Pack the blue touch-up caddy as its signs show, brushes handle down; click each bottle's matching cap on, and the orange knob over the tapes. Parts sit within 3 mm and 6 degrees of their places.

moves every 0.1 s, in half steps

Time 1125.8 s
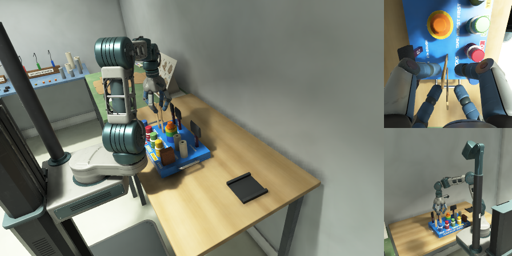C532 R450620496500600500404500529036t500472658i527500657m500527657r473500658e439538427

Rt500512500i489500500m500489500r512500500
Rt500503499i496500499m500496499r504500499
Rt500505498i493500497m500493497r507500497
Rt500501499i499500499m500498499r502500499
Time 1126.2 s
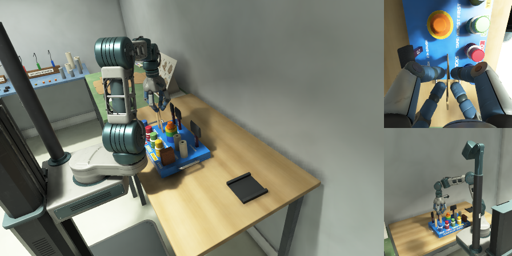C532 R450620496500600500404500529019t500481656i518500656m500519656r482500656e439538427

Rt500504499i495500498m500495498r506500498
Rr504500499
Rm500497499
hold
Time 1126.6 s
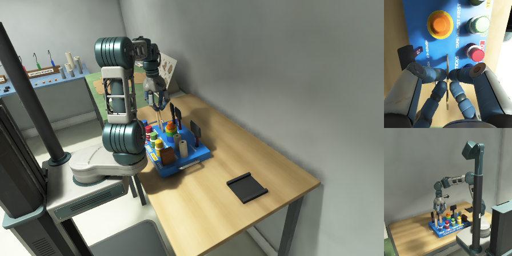C532 R450620496500600500404500529013t500483656i515500655m500516655r485500655e439538427

Ri499500500
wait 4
Rt500499500i501500500m500501500r499500500
Rt500492501i508500501m500508501r492500501
Rt500485502i516500502m500515502r484500502
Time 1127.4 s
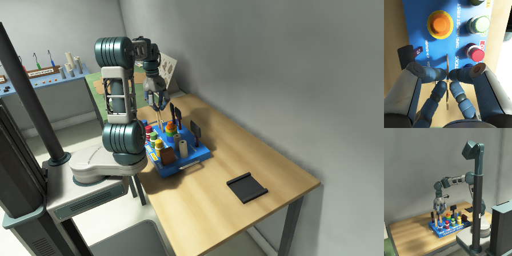C532 R450620496500600500404500529018t500481656i517500655m500518655r483500656e439538427

Rt500485501i517500502m500516502r483500502
hold
hold
Rr497500500
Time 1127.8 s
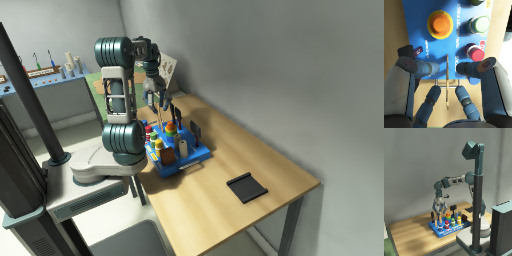C532 R450620496500600500404500529048t500466657i533500657m500533657r467500658e439538427

Rm500501500
hold
hold
hold
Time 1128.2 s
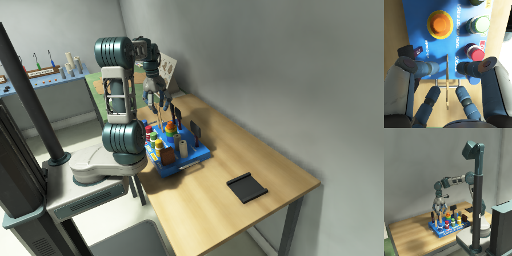C532 R450620496500600500404500529049t500466657i534500657m500534657r466500657e439538427

hold
hold
hold
hold
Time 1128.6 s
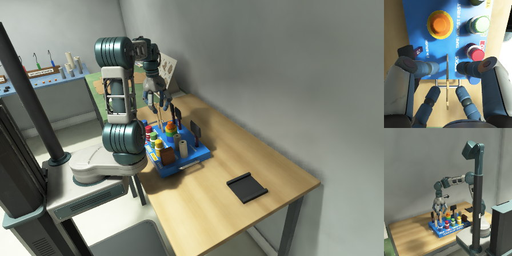C532 R450620496500600500404500529049t500466657i534500657m500534657r466500657e439538427

hold
hold
hold
hold
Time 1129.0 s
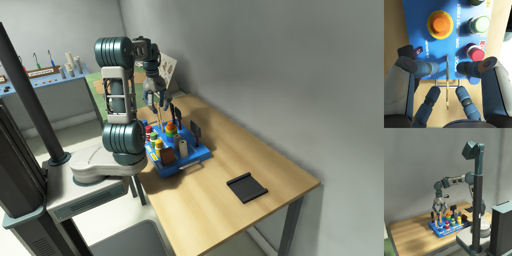C532 R450620496500600500404500529049t500466657i534500657m500534657r466500657e439538427

R500472500t500491500i509500500m500509500r491500500
R499442497t500487500i513500500m500513500r488500500
R490420487
R481416472r494500500
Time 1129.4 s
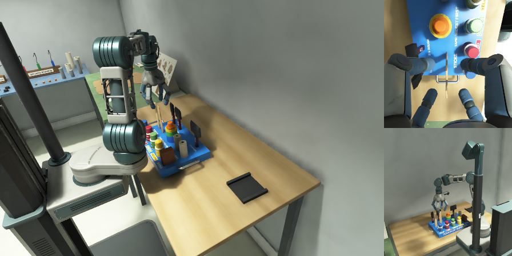C532 R449610495500600500404500529071t500455657i544500657m500544657r456500658e438537424

R471422457498500499500
R461436444
R463452445
R471464455
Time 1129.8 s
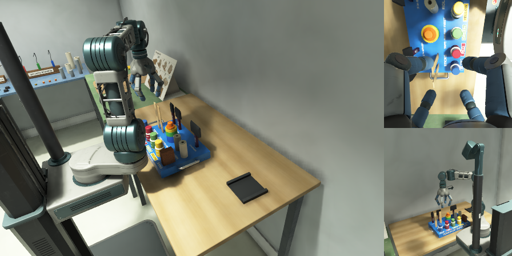C532 R442595485500600500404500529074t500453657i546500657m500547657r454500658e436535413

R486480477
hold
R500502500
hold
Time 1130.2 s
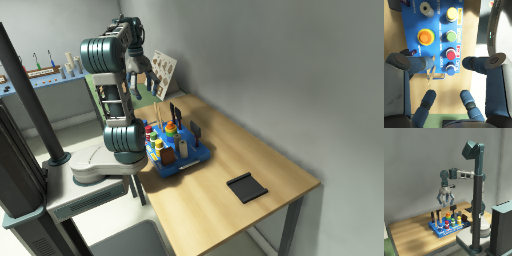C532 R440593482500600499404500529075t500453657i546500657m500547657r454500658e436535411

hold
hold
hold
hold
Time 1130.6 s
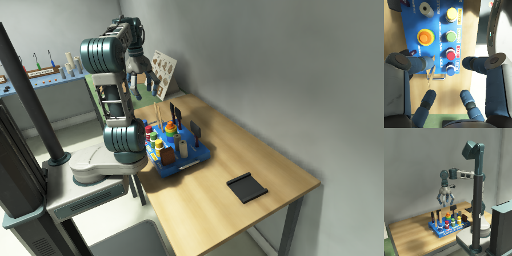C532 R440593482500600499404500529075t500453657i546500657m500547657r454500658e436535411

hold
hold
hold
hold
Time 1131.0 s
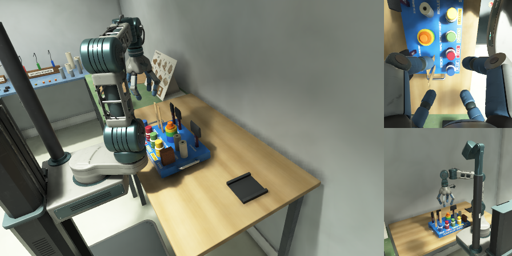C532 R440593482500600499404500529075t500453657i546500657m500547657r454500658e436535411

done
